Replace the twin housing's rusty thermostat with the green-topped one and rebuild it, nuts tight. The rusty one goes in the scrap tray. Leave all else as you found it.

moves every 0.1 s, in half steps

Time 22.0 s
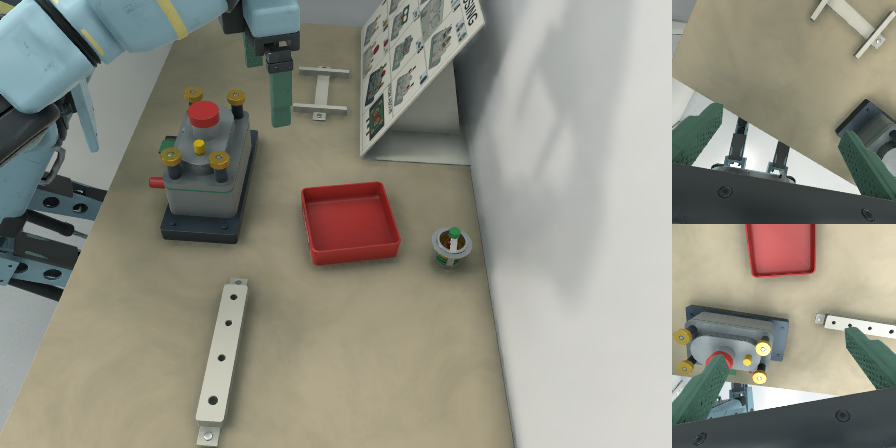C549 R486603389500600500534500406110e429580347 L460607490501600500534500406110e424587549

hold
B496497500
B485491500
B471482500
B461476500
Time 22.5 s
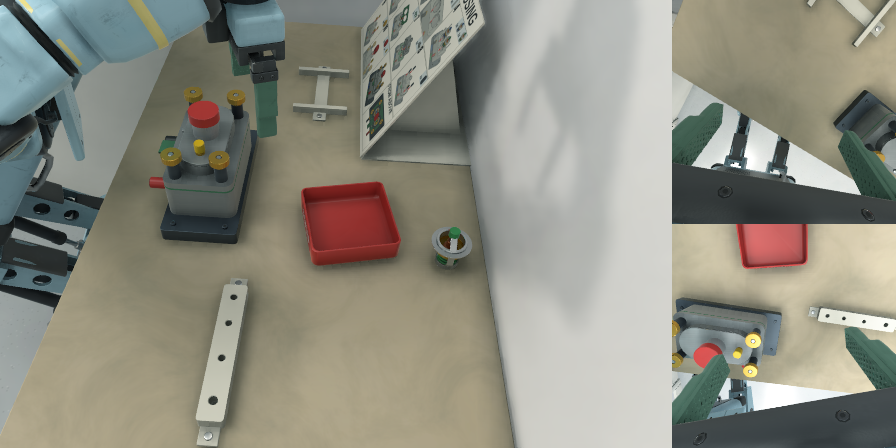C549 R482603384499600499534499406110e424580342 L457607486500600499534499406110e419587544

B460475500
B466480500
B479487500
hold
hold
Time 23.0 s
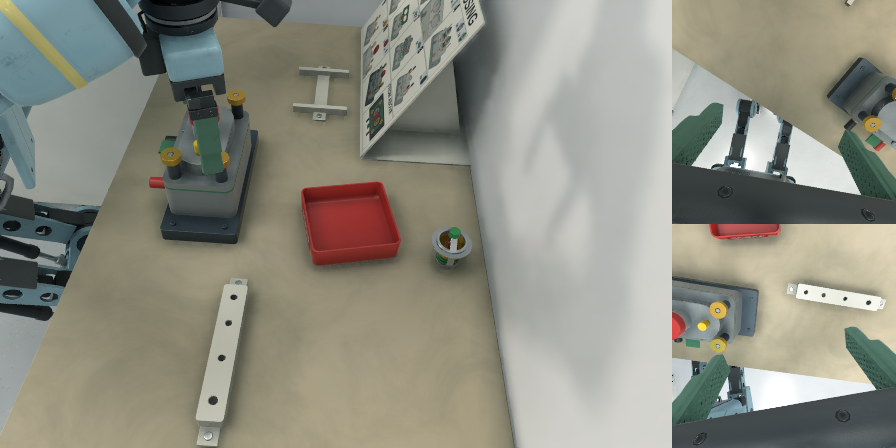C549 R470603369500600500534500406110e413580328 L445607471501600500534500406110e409587530

hold
hold
hold
hold
hold
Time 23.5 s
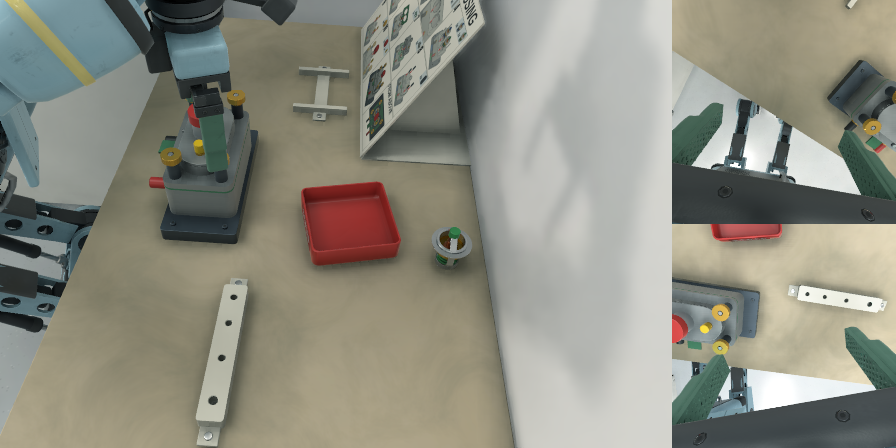C549 R471603370500600500534500406110e414580329 L446607472501600500534500406110e409587531

hold
hold
R491504527500522500460e490480512 L500502506
R481508558500548500460e484462525 L499502515e490492514
R472516587500570500460e481452537 L500504530e482488526
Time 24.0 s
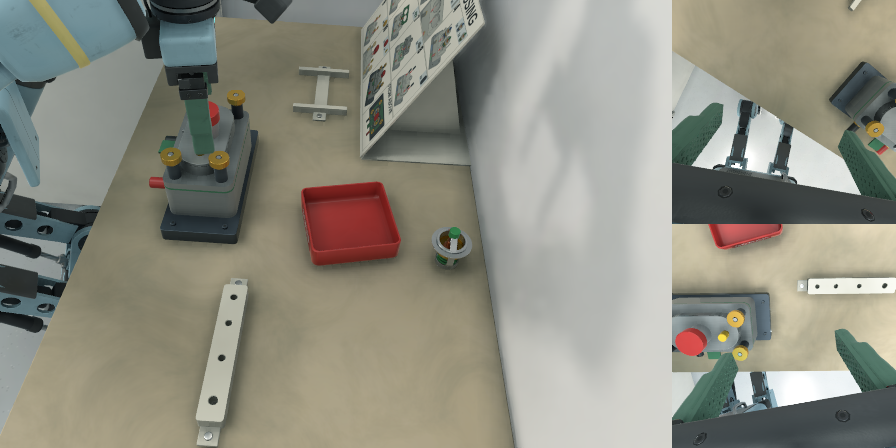C549 R469604378500600499511499401086e412576331 L446607474501600500534500406110e408587532

R468526605500586500460 L500506540e483496534
R463534616502594499461 L501512551e485508542
R462538618502596499500 L502512559
R463536609502590499500 L502510557
R468534599502584499500e508468557 L500508551e478502538
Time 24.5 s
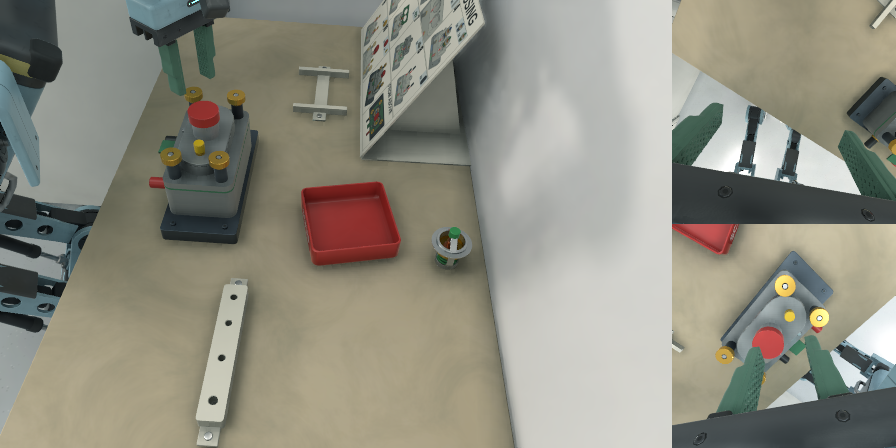C549 R459614408500600499433499426040e407560349 L446610488501600500534500406110e404588543

R472532591502578499500e540496532 L499508545e474492533
R476534585502574499500e556510524 L501508538e479496529
R475534584504574499500e563514526 L502508533
R478534574504570501500e562518524 L500506530
R483536557503562501500e555520522 L500504523
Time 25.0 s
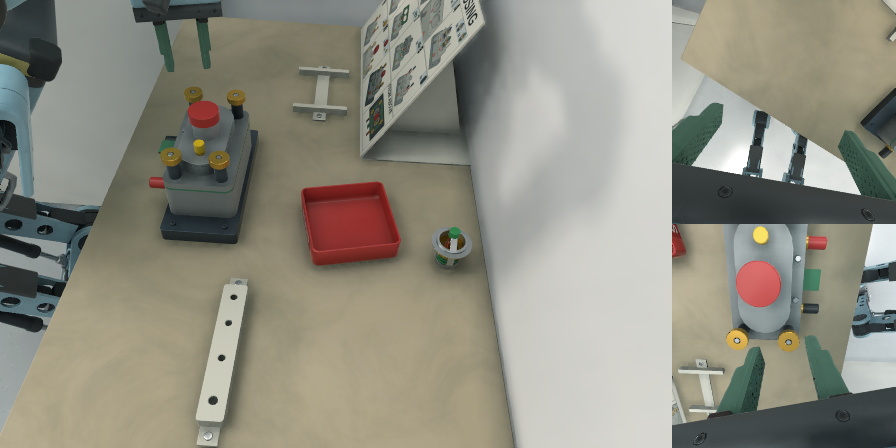C549 R453623429500600499401500483040e420561357 L446612498501600500534499406110e399588550

R490528536502542499500e540518515 L501502515
R495512515502518499500
R499502503
L499500498
hold
hold
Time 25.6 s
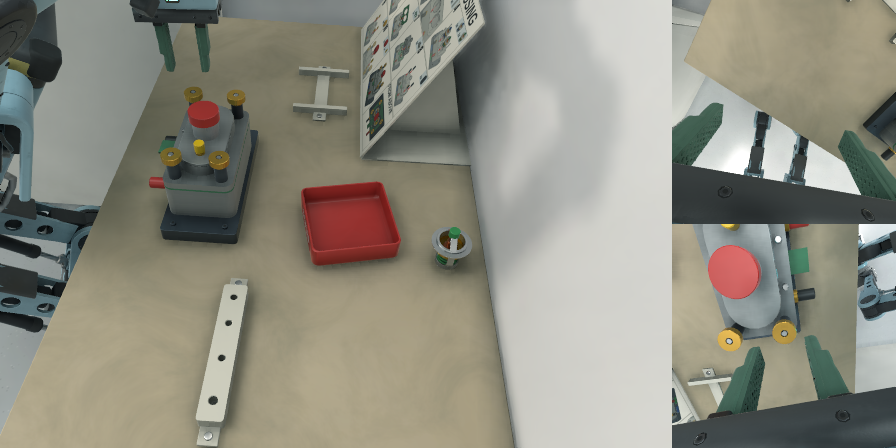C549 R452626432500600500400500497040e425564359 L446612499501600500534500406110e399589551

R498522501e516512496
R498542501e530522493
R500552500e528522496
R501552502
R500540500
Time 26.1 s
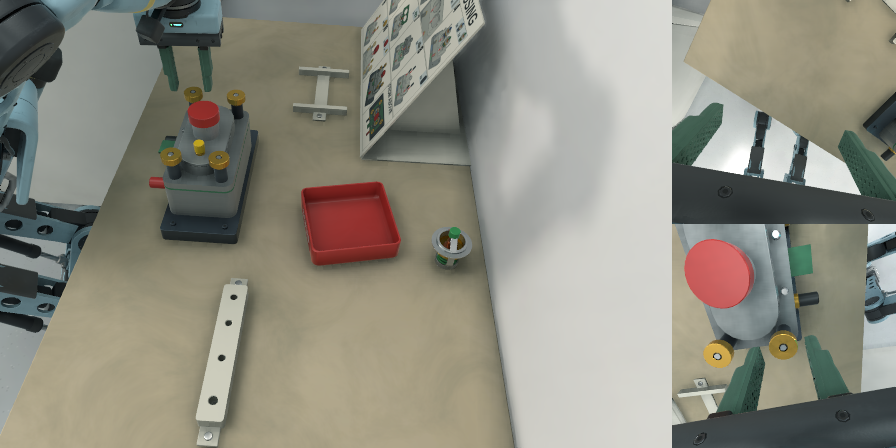C549 R451636432500600500400500496040e430567358 L447612499501600500534500406110e399589551

R500524500
R500510500
R500504500
hold
hold
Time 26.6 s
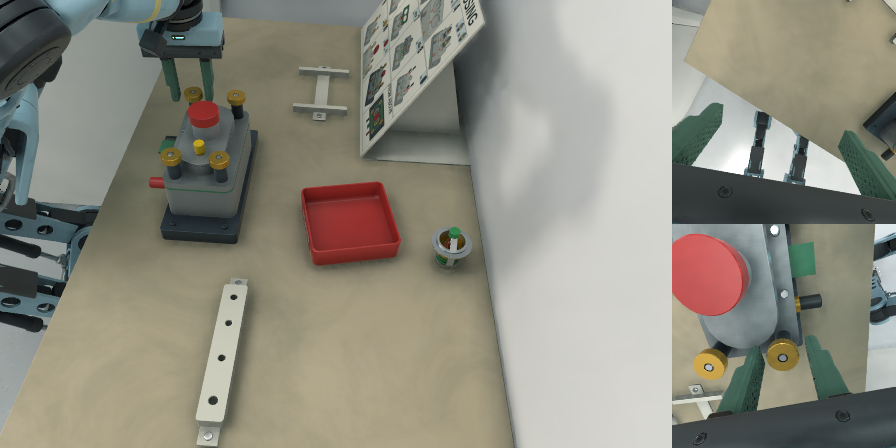C549 R451639432500600500400500496040e431568359 L446612499501600500534500406110e399589551

R500500500500450500460
R499500498500402500500
R499500498497382499500e535538485
R497500499497380499500
R497500499498380501500
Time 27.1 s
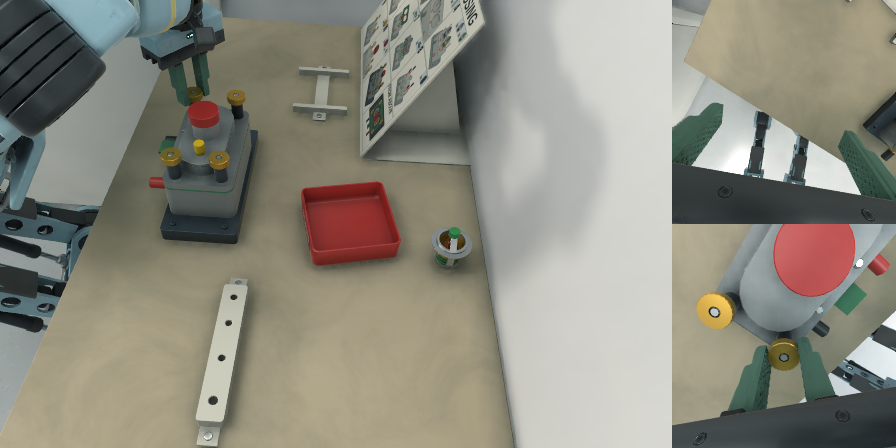C549 R451639432501600500441501419026e438575356 L447612499501600500534500406110e399589552

R497500499498380501500e530536493
R499500498498380501500
R499500498498380501500
R499500498497380499500e523530498
R499500498497380499500
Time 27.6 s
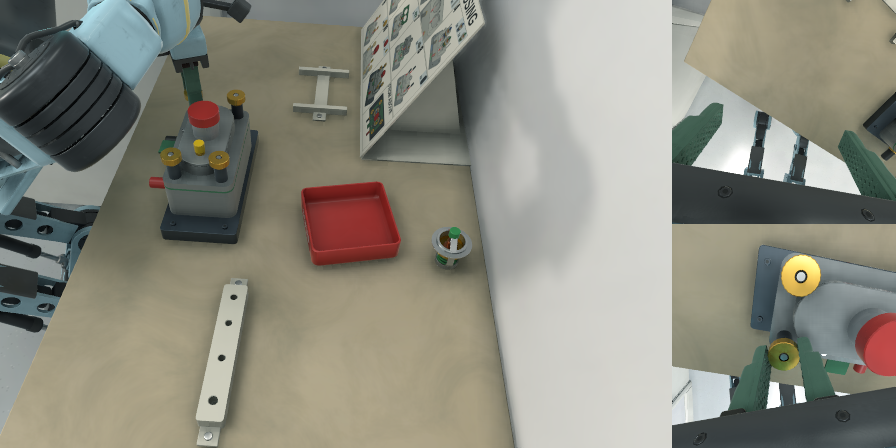C549 R451639433500600501547501412026e444584354 L447612499501600500534500406110e399589551

R499500498497380499500e522530501
R499500498497380499500
R499500498497380499500e518526504
R499500498497380499500
R499500498497380497500e517524505
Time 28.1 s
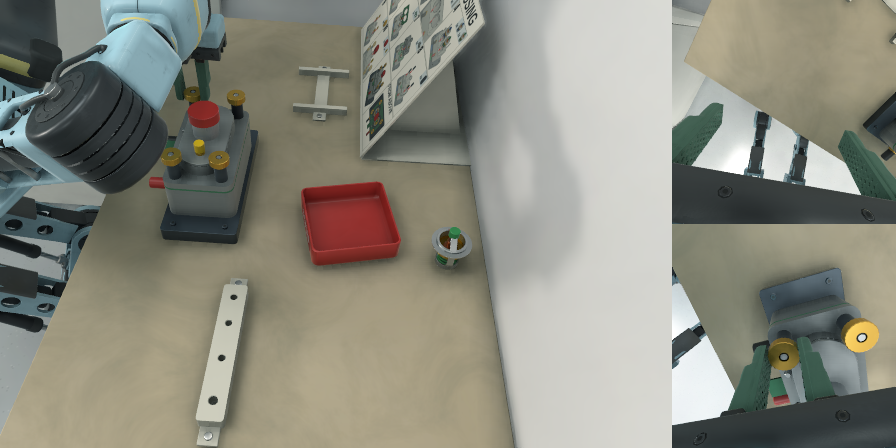C549 R451639433499600501600501504026e449591354 L447612499501600500534500406110e399589551

R499502498497380497500
R499502498497380499500e517526505
R499502498497380499500
R499502496497380499500e514526503
R499502496497380499500
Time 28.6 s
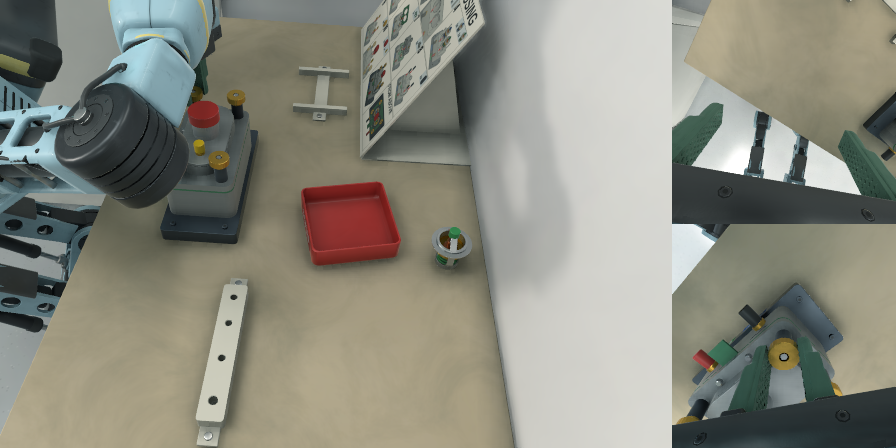C549 R451639433500600501541499591026e453597355 L447612499501600500534500406110e399589552

R499502496497380499500e513524506
R499502496496380499500
R499502496496380499500e514524510
R499502496496380499500
R501502496496378499500e512524510
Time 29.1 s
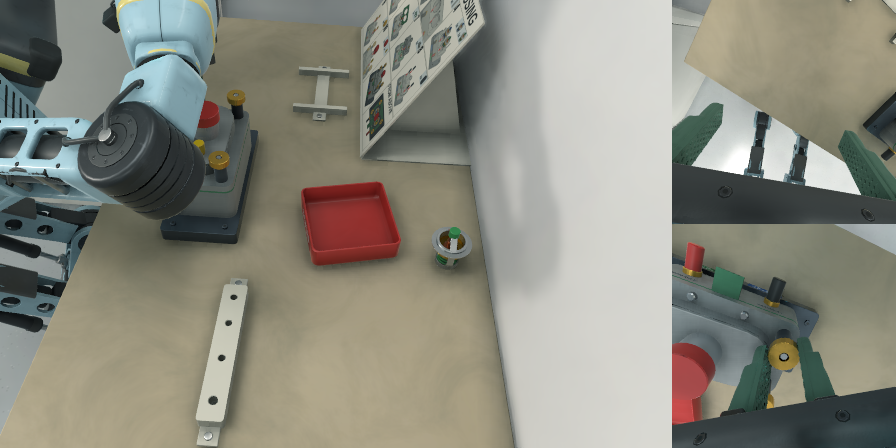C549 R451639433500600501437499577026e457604357 L447612499501600500534500406110e399589552

R501502496496388499500
R501502496496430499500
R501502496497474499500
hold
hold
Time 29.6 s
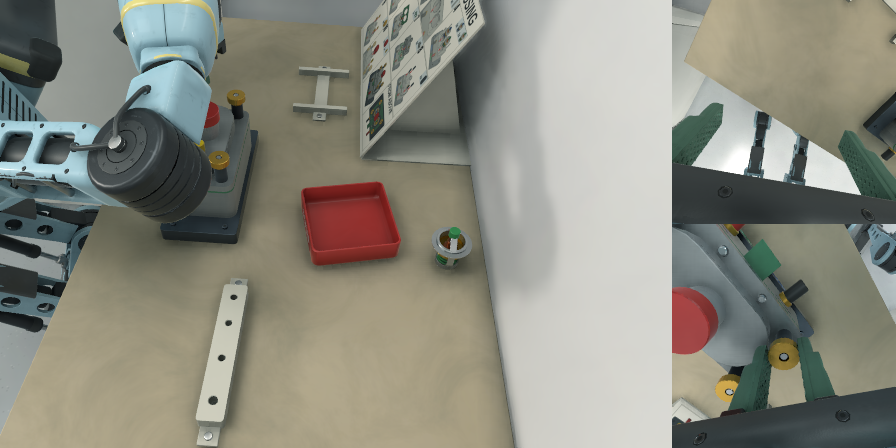C549 R451638433499600501410499543026e458606358 L446612499501600500534500406110e399589552

R501502496499550498510
R501502496500600500508
R499502498500620500500e487472494
R498500501500620500500
R499500503502620499500e488476496
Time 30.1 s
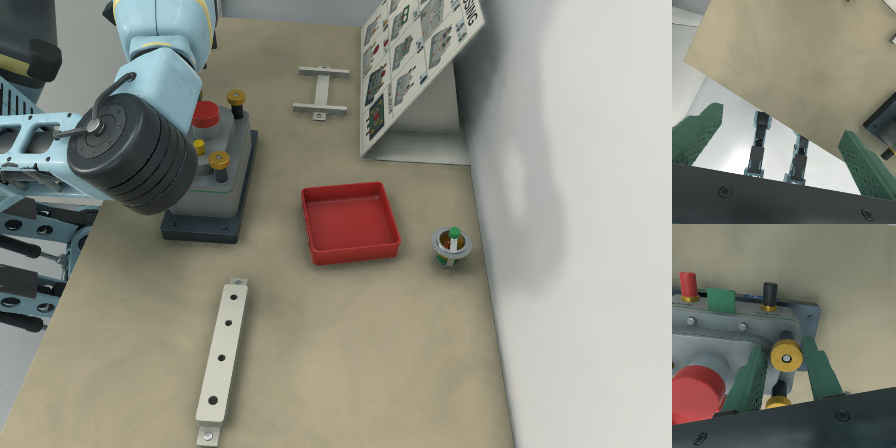C549 R451639432500600500479500598034e455601356 L447612499501600500534500406110e399589551

R500498500502620499500
R500500500502620499500e488478496
R500500500502620499500
R500500500503620501500e488480496
R500498500503620501500
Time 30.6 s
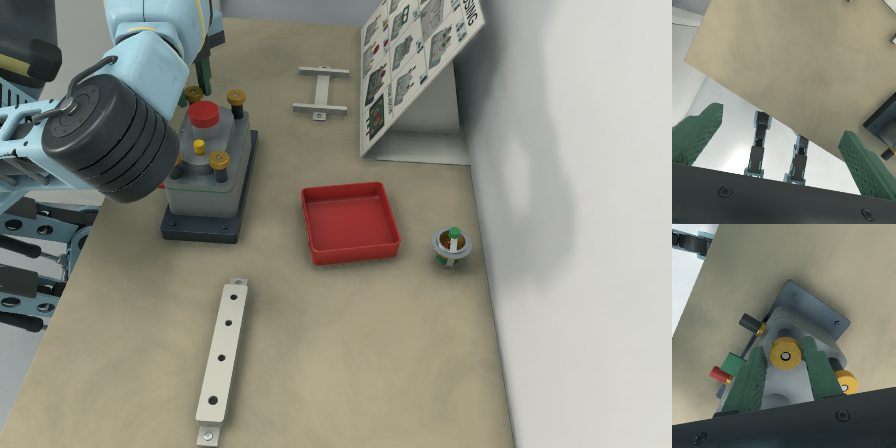C549 R451639432500600500571500570034e452595355 L446612499501600500534500406110e399589551

R500500500503620501500
R500500500500620500500e485474499
R500500500500620500500
R501500502503620501500e485476499
R500498500503620501500
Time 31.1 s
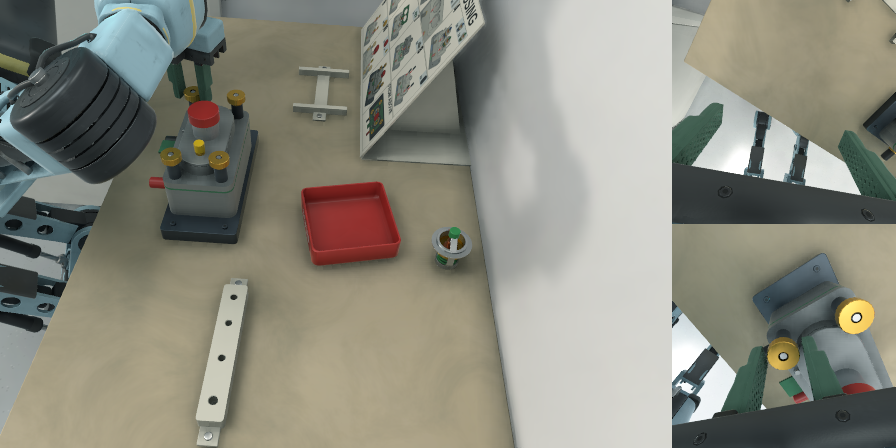C549 R451639432500600500590500456034e447587354 L446612499501600500534500406110e399589552

R500500500502620499500e481474501
R498500501502618499500
R498500501503620501500
R500498500503620501500e480472503
R500500500503620501500
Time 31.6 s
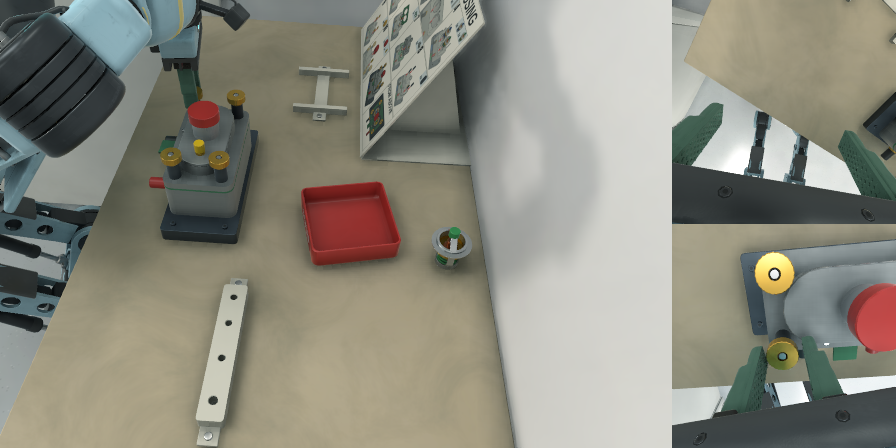C549 R451639432500600500500500400034e441580355 L446612499501600500534500406110e399589551

R500500500501618502500
R498500501500618500500e471466508
R498498501502620499500
R500500500502612499500
R500500500500570500500
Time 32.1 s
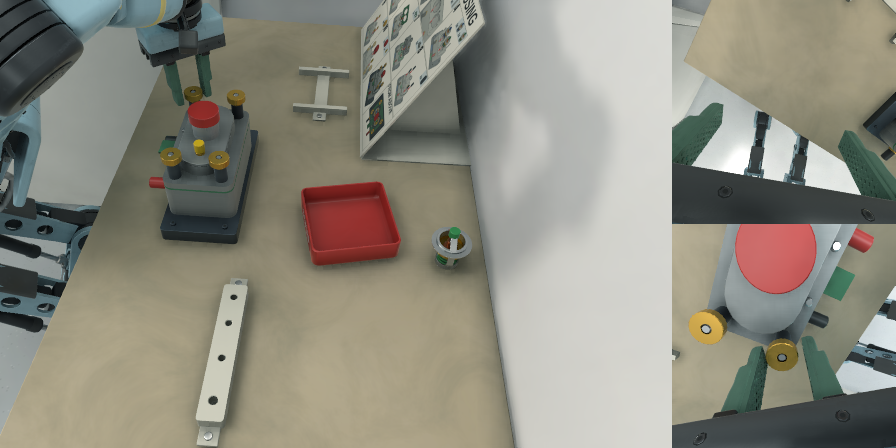C549 R451639432500600500413500450034e434571357 L446612499501600500534500406110e399589551

R500500500500526500500
hold
hold
R500500500500450500466e536538487
R500500500500400500500
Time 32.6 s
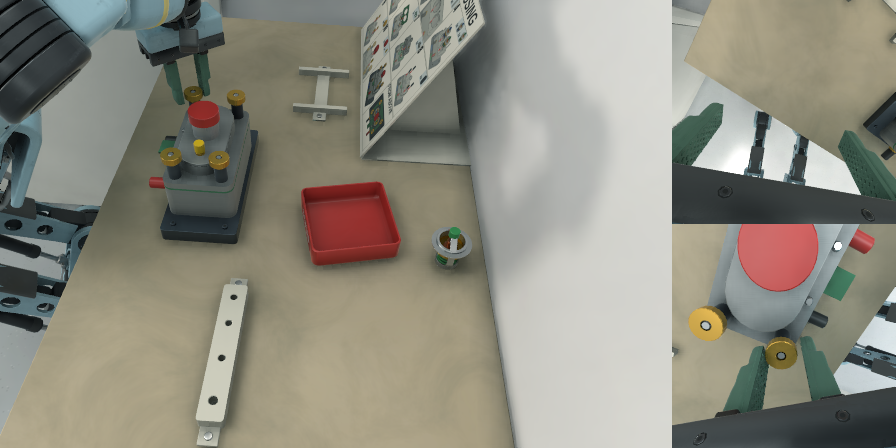C549 R451639433500600500425501434027e435572357 L446612499501600500534500406110e399589551

R504502499498382501500e538546488
R499502496497380499500
R501502497497380499500e528534494
R501502497497378499500
R501502497497378499500e525532497
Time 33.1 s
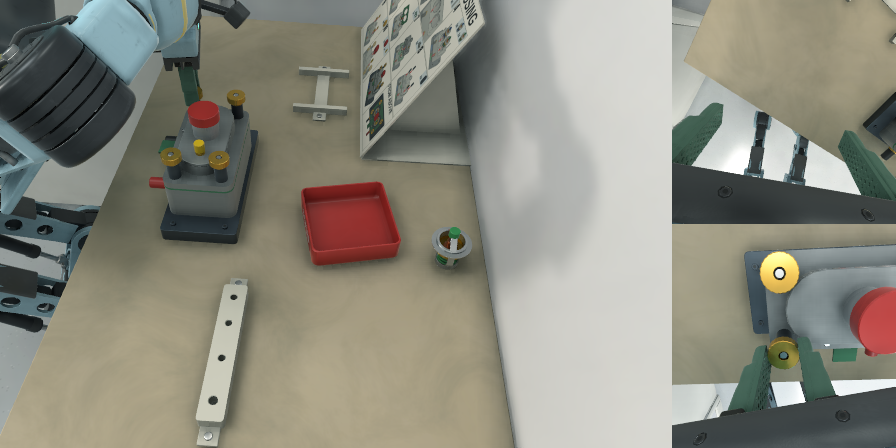C549 R451638432500600501515501401027e443582354 L446612499501600500534500406110e399589551

R501502497496380499500
R501502497496386499500
R501502497497392499500
R501502497497390499500
R499502498497386499500
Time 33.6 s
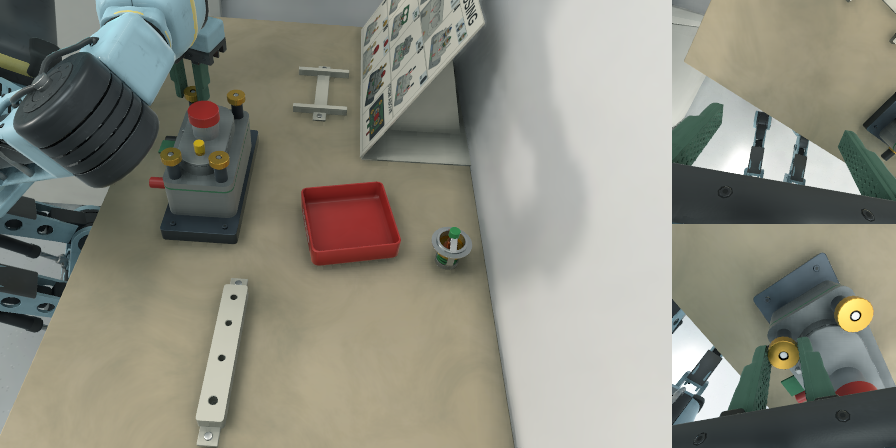C549 R451638432499600501597501475027e448588354 L447612499501600500534500406110e399589552

R500502500497382497500e517524505
R500502500497380497500
R499502498497380499500e517526505
R499502498497380499500
R499502498497380499500e515524505
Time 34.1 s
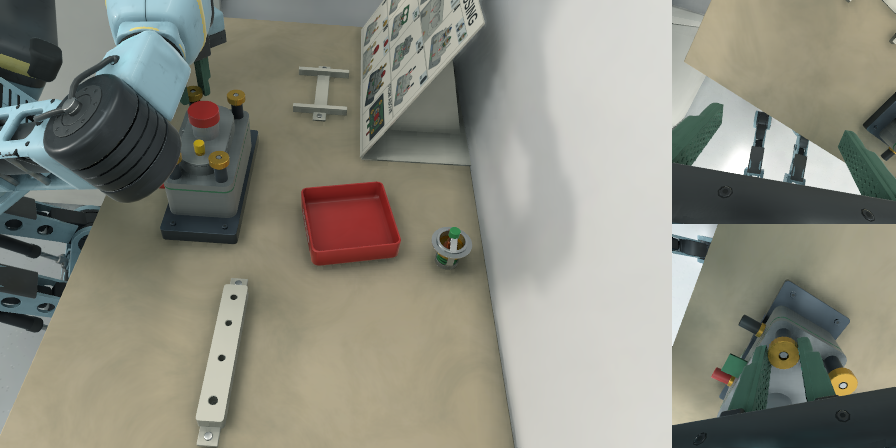C549 R451638432500600500574500567027e452595355 L447612499501600500534500406110e399589551

R497502499497378499500
R497502499498378501500e515526505
R497502497498380501500
R497502497496380499500e514524510
R499502496496380499500
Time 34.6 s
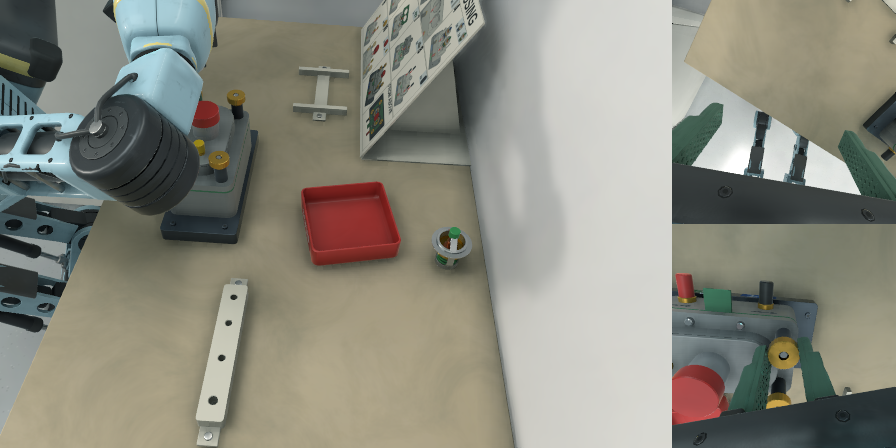C549 R451638433500600501461499592027e455601356 L447612499501600500534500406110e399589552

R499502496496380499500e514526510
R498502494496382499500
R498502494496414499500
R498502494496462499500
hold
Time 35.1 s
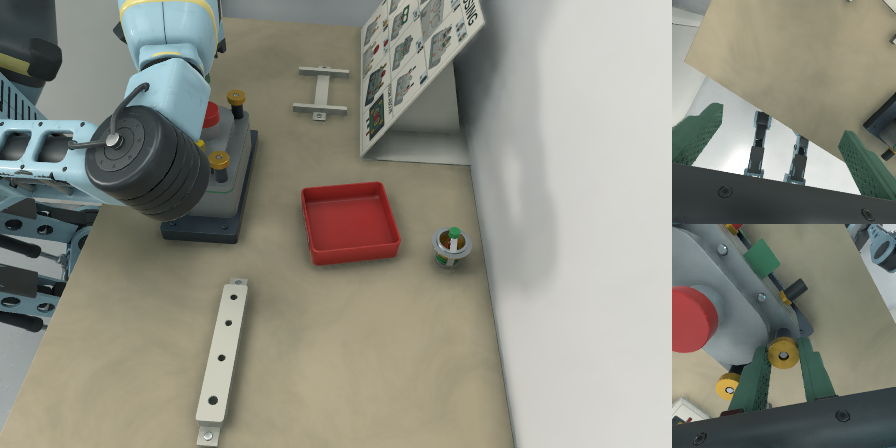C549 R451638433500600501410499544027e458605358 L447612499501600500534500406110e399589552

hold
R500502494497550499510
R498502494500600500507
R499502496500620500500e486474492
R500500500500620500500
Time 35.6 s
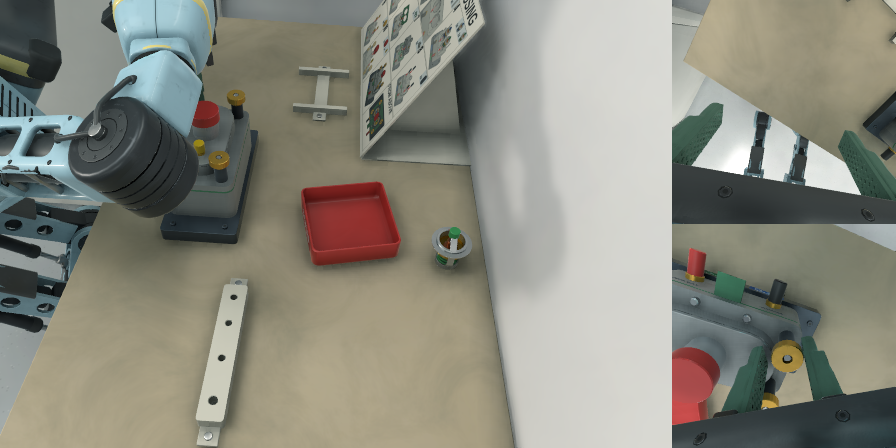C549 R451639432500600500458500591034e455601356 L446612499501600500534500406110e399589551

R501500502500620500500e488476496
R500498500502620499500
R498500501502620499500e488478496
R500500500502620499500
R501500502503620501500
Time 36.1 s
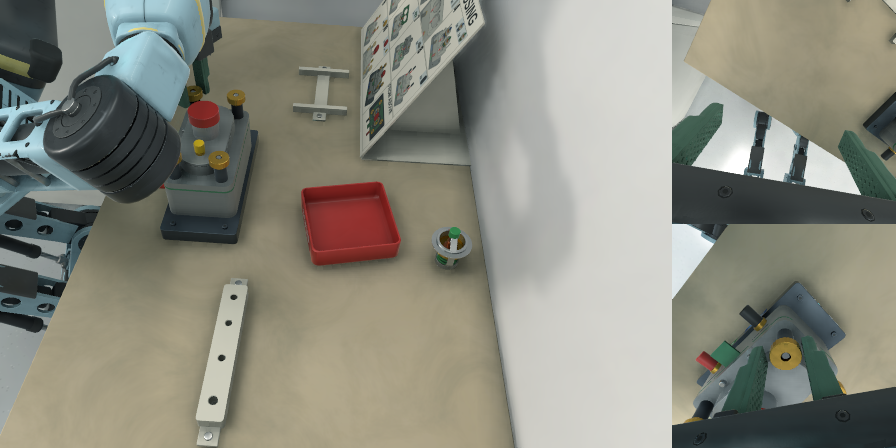C549 R451639432500600500563500577034e452595355 L447612499501600500534500406110e399589551

R500498500503620501500e486478497
R500498500503620501500
R500500500502620499500
R498500501500620500500e485474499
R498500501501620502500
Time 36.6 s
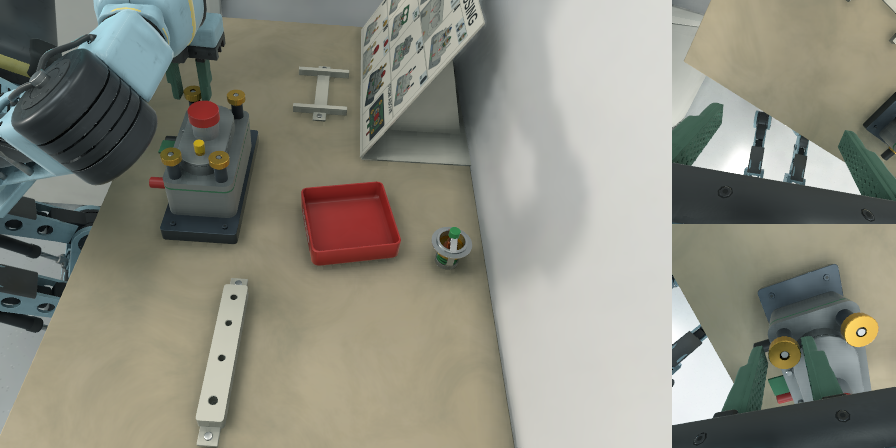C549 R451638432500600500599500488034e447588354 L446612499501600500534500406110e399589551

R500500500503620501500
R500500500502618499500e480474499
R500500500502618499500
R500500500503620501500
R500498500503620501500e478470504
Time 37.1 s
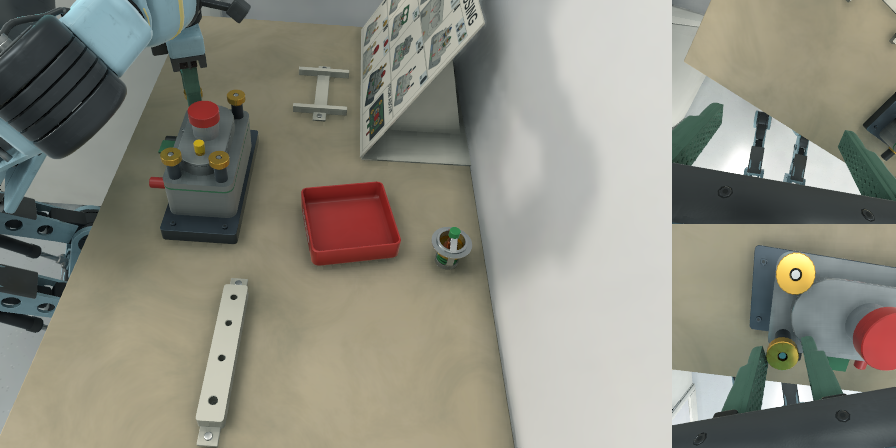C549 R451639432500600500533500406034e442580355 L447612499501600500534500406110e399589551

R500500500503620501500
R498500501503620501500
R498500501500620500500e472468510
R500498500500620500500
R500500500503610501500
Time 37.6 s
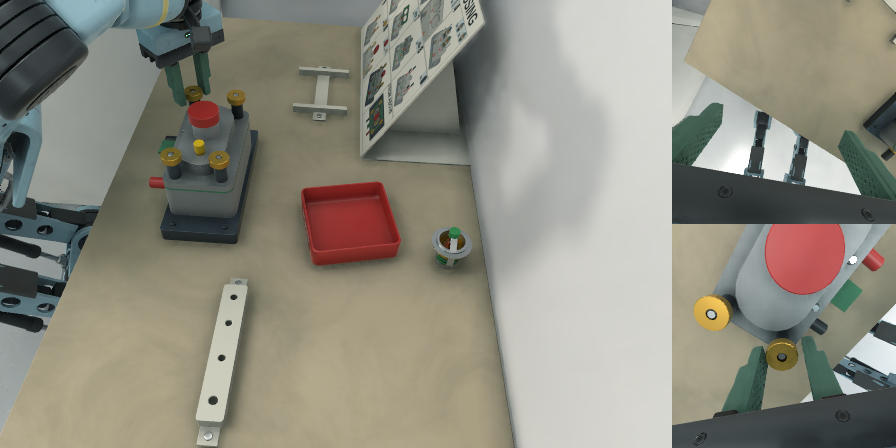C549 R451638432500600500423500437034e434571357 L447612499501600500534500406110e399589551

R500500500502570499500
R500500500500526500500
hold
hold
R500500500500450500466e526528489
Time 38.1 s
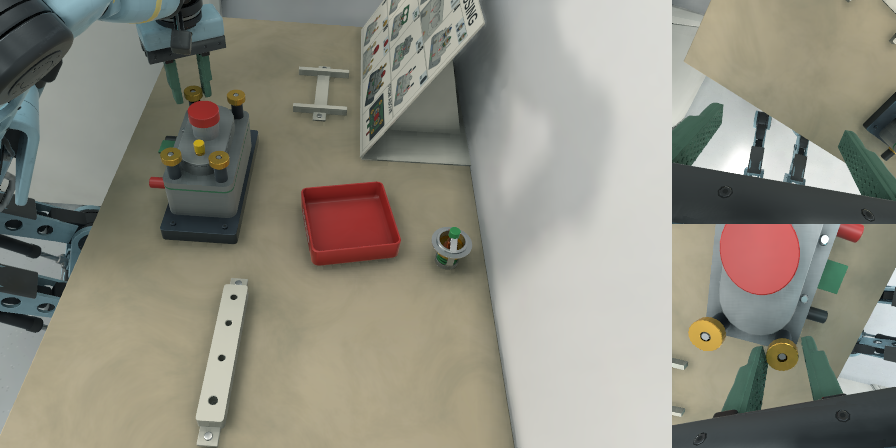C549 R451639432500600500411500454034e432569358 L447612499501600500534500406110e399589551

R500500500499400498500
R499500498497380499500
R499500498497378499500e533536492
R499502498498380501500
R499502498498380501500
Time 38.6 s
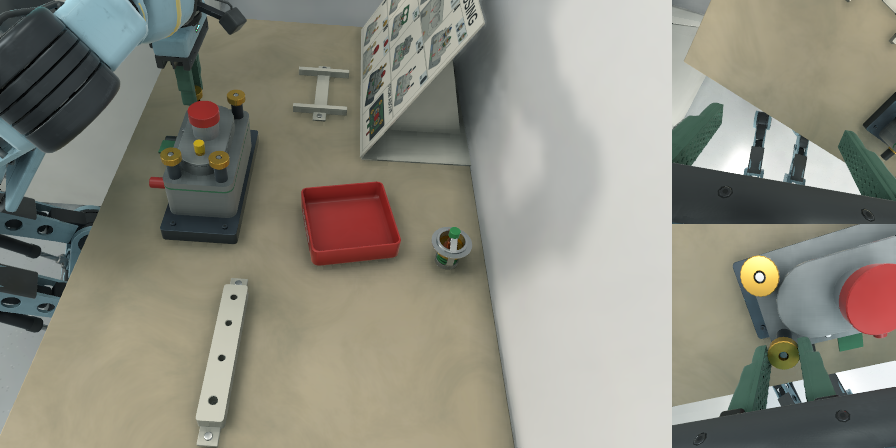C549 R451638433500600501493501400027e440578355 L447612499501600500534500406110e399589551

R499502498497380499500e525532497
R499502498496380499500
R499502498496380499500e524530502
R499502498497380499500
R499502498497380499500e520528501
